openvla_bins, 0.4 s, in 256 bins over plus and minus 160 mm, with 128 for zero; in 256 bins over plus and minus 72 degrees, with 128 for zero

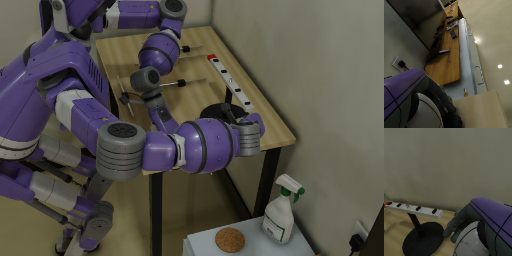R 112 -4 1260, -45 10 89, 82 -33 46, 39, tips 15 20 125, 21 74 126, 4 74 125, -12 75 122. L -88 65 1424, -5 76 65, -67 -51 55, 26, tips 15 -24 124, 24 -64 125, 6 -65 125, -10 -40 66. Base. Camera 997, 5 -76 -65

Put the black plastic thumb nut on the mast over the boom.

128 128 128 128 128 128 105 128 128 128 128 128 128 128 128 128 128 128 128 130 113 117 128 128 128 22 129 120 125 128 132 127 128 132 126 128 128 124 128 128 128
